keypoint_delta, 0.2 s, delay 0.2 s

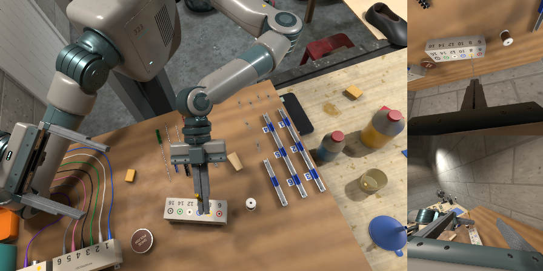R -298 472 159, 91 29 -30, -39 32 -86, 128. L -96 653 137, 0 58 -82, 100 0 0, 2. Camera 800, -13 88 45, 99 15 0

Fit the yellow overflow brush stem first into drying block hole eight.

R500500500500500500500500500 L500509500496499500505499500
